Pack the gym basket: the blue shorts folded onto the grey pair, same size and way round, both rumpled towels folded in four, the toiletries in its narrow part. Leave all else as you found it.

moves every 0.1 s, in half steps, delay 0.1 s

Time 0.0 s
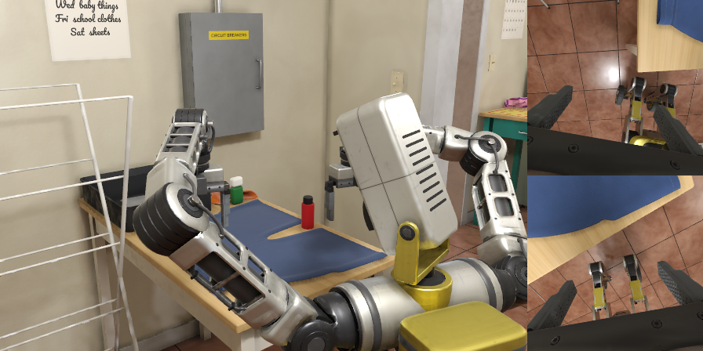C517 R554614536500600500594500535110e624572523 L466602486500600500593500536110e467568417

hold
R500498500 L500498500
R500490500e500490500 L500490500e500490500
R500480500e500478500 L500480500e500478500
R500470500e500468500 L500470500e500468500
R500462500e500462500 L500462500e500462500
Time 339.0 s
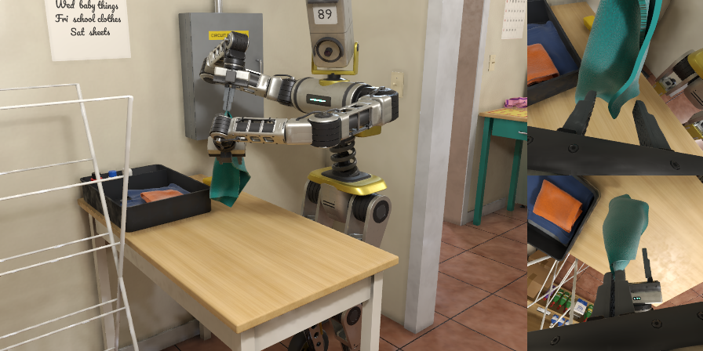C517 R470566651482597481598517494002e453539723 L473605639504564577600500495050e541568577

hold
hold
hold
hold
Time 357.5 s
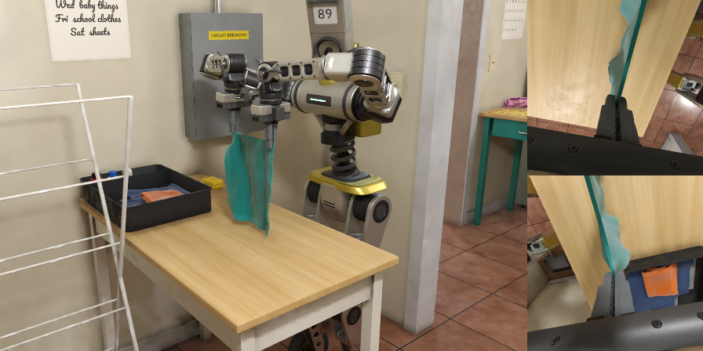C517 R476583648495600507421500439002e455535712 L506588609500600500579500561003e565527569

R464530474517500511500 L464530470509500505500e495522491
R460522472513500508500 L460522468506498503500e488514498
R458516471509500507500 L460516470
R458516471507500507500 L460516470502500502500
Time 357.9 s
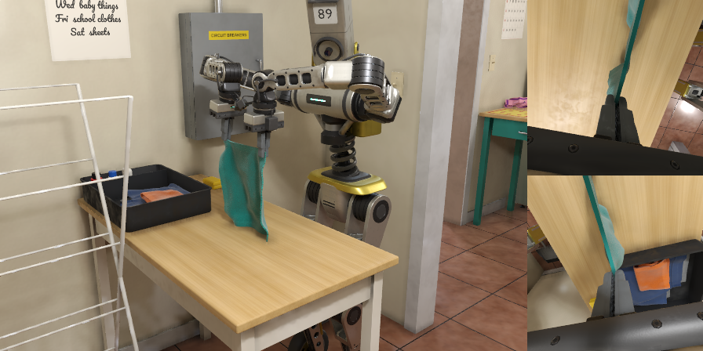C517 R470588644488598517420501440002e456536703 L500593604496600506579499561003e565532567

R464518474507500507500 L466518472501500504500
R469520477505500509500 L469518477499500504500
R473520480503500509500e507502479 L473520480499500504500
R472520482501500506500 L473520480499500504500
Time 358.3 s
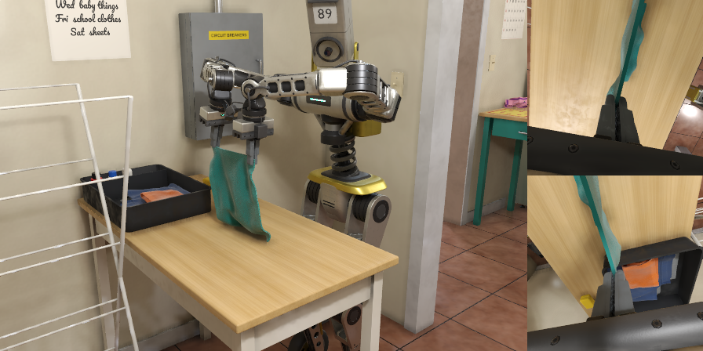C517 R460592637482596522420499440002e457538696 L491597597494600507579500561003e561536567

R473518480503500507500 L473520480499500504500
R473520480503500507500 L473520480499498504500
R472526482501502506500 L475526480497498504500e487508504
R474532482499502506500 L476530482497500506500
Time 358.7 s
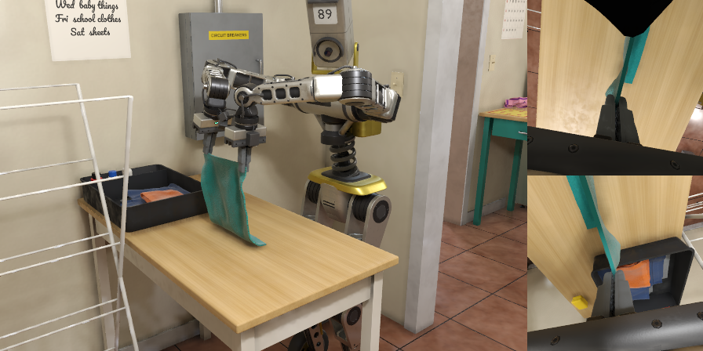C517 R455597632478594524421497439002e458540691 L485602593492599507579502561003e558539567

R476534484497500506500 L476532482497500506500
R476534482 L477534480497498504500
R474534482499500504500 L476534482497500504500
R474534484499500506500 L476534482497500506500
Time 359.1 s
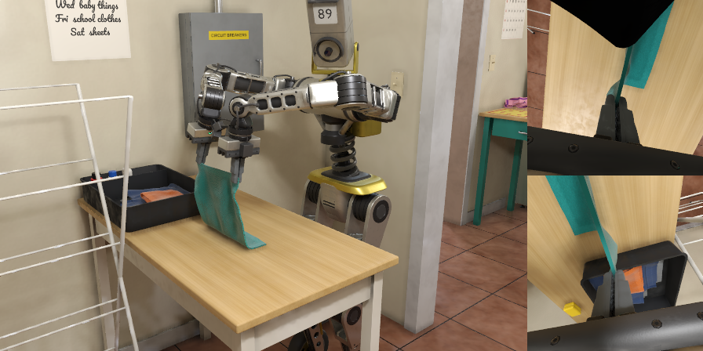C517 R450603629475594523421494440002e459544687 L480608589489599505579506561003e555543568

R480534487497500506500 L478534482
R482532487497500506500 L484532487497500504500
R483534489497500504500 L485534490495500505500
R483534489497500504500 L484534487
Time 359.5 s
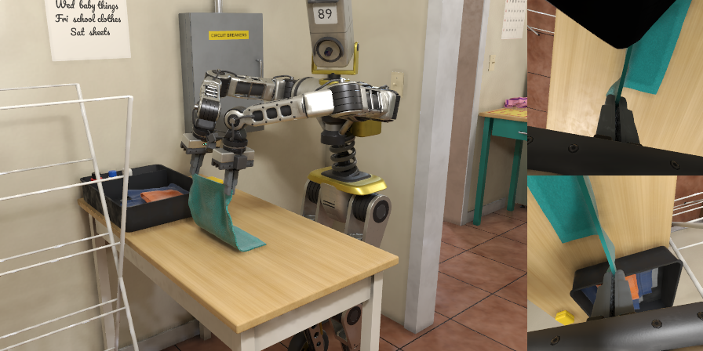C517 R445611625471593522421490440002e460548684 L475616585486599503579509560003e552547568

R483534489497502506500e504512490 L484534487497498504500e489512506
R486532488 L486530488497498504500
R491518493498500502500 L493518493497500504500
hold
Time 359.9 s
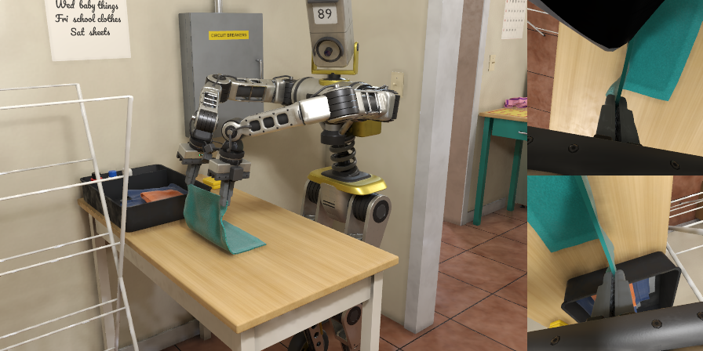C517 R441619622469593520421487440002e460552682 L472623583483599501578513561003e550551570

R500500502 L500500500
hold
hold
hold
hold
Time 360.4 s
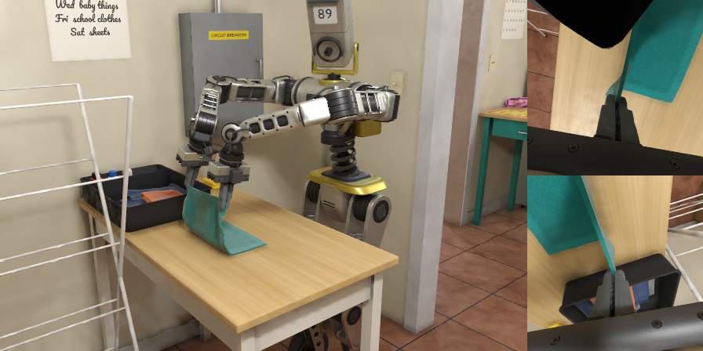C517 R441620622469593520421486440002e460553682 L471624583483598501579514560003e549551570

R513516506497500504500 L512514504498500502500
R524534512495500505500 L521530507493500503500
R530540515495500505500 L525536508493498505500
R530538517497500506500 L525534510493498505500
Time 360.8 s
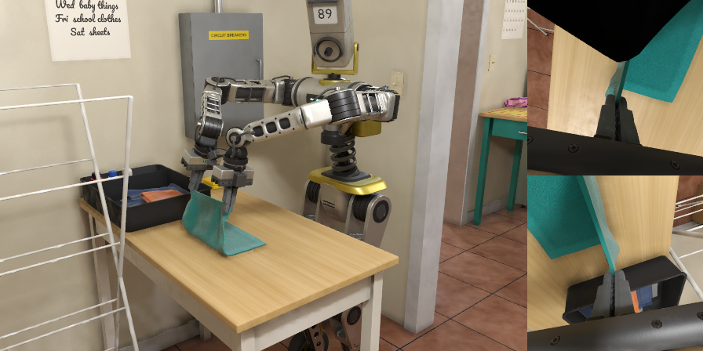C517 R444624624467593517422483440002e459554683 L474629584481598498578516560003e551552569

R532540517497500506500 L528536514495500503500
R531540519497500506500 L532538517497500504500
R531538521497500504500 L531536519497500504500e513502492
R531538521497502504500 L531536519497500504500e505502497
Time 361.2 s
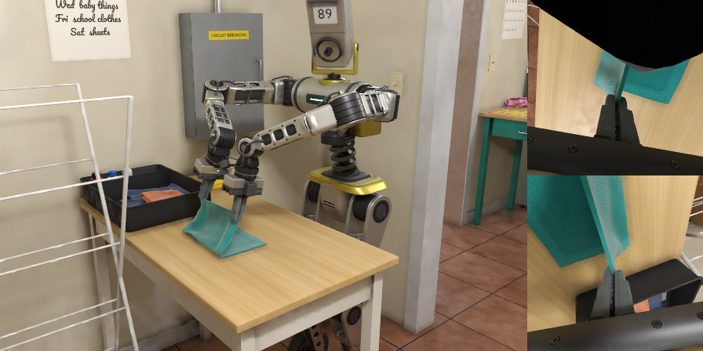C517 R451633628463592515423478440002e458557685 L481637587478597495577521560003e554553566

R531538521497502504500 L529536519495500503500
R531538521497500504500 L531536519497500504500
R531538523e500512500 L529534519
R531538523 L528534518
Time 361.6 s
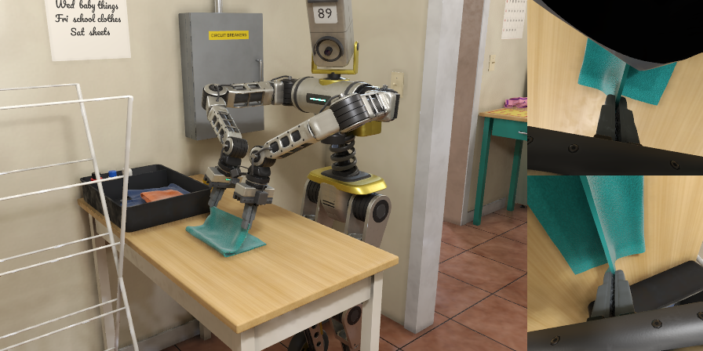C517 R457640632461591514423476441002e457560686 L486644591476597493577524559003e555555566

R531540523 L529536519
R531540523 L528532518
R525532520 L520526515
R520526515 L515520510
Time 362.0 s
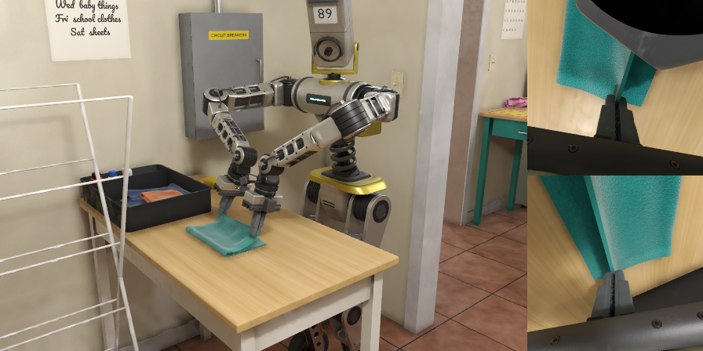C517 R464649637461591513423476441002e458564686 L492651595476597493577524559003e556559565

R516522515 L513518510
R516522513 L513518508
R514522512 L511516508
R511522510 L509516505
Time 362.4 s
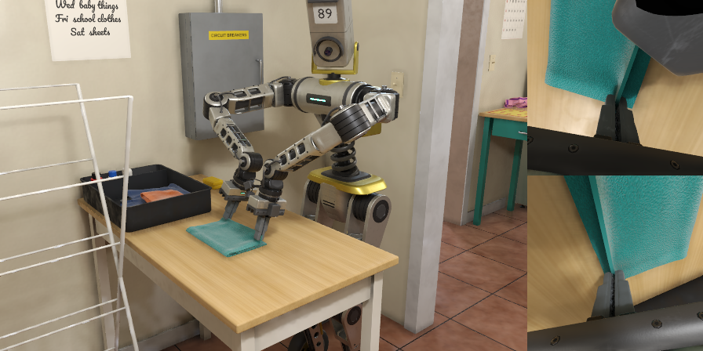C517 R469655640461591513423476441002e458568686 L496656598476597493577524559003e556562565

R505514505
hold
hold
hold
R501500504503500496520 L500500500500500498519
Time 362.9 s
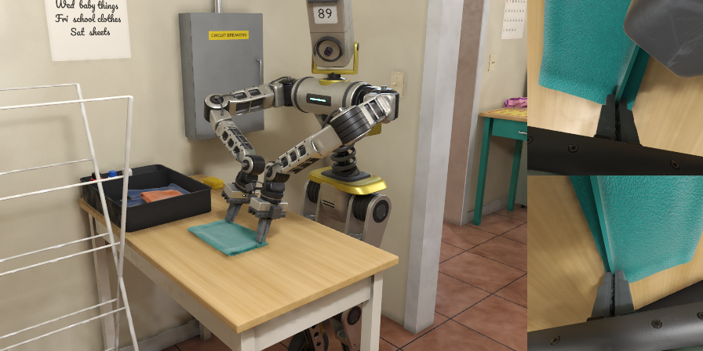C517 R470657641461591513423475441002e458569686 L497657598476597493577524559003e556563565

R503498505505500493500 L502498500503500494500
R502496500505500491500 L502498502505500493500
R502496500505498493528 L501498504505500495528
R506496503505498493500 L505498505505500495500e493490503
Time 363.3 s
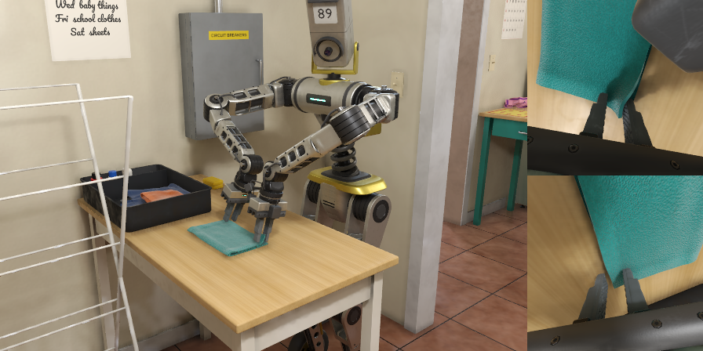C517 R470657642465592516422480441022e458569686 L497657598479598495578520560022e556563565

R507496505505500495500e500494498 L507496505505500495500e496490501
R507496505505500495500 L509496507503500494500
R509496505503500494518 L509496505503500494518
R507498505503500494500 L507498505505500495500
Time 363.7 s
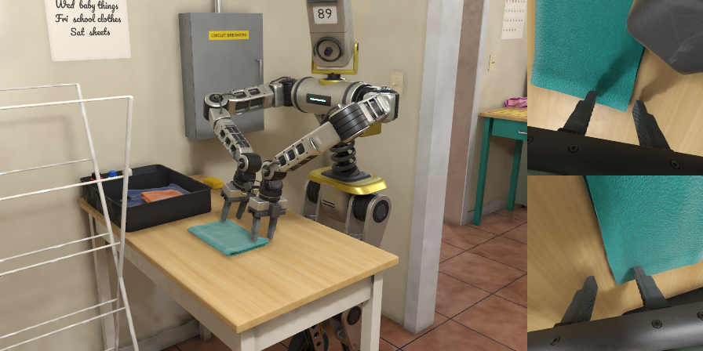C517 R471656643468593519422485439050e458568686 L498656599483598498578515560050e555561565

R505498505503500496500 L503496505503500496500
R505496505503500496500 L505496505503500496500
R505496505503500496500 L505496505503500496500
hold
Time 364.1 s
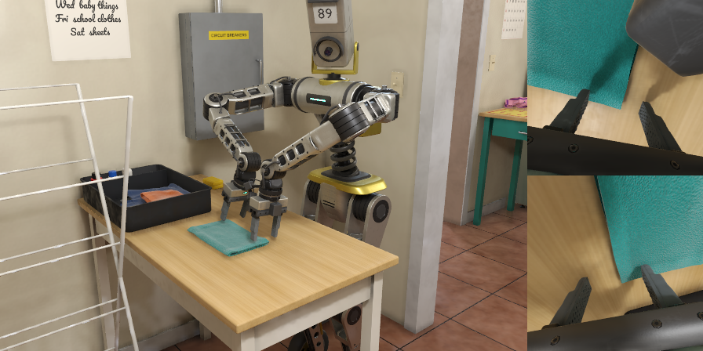C517 R473655644472594521421490439068e458568687 L500656601486599500579511560068e555561565

hold
hold
R499486492499512492500 L505484495505500497500
R497474483496524485500 L508468489507502491500
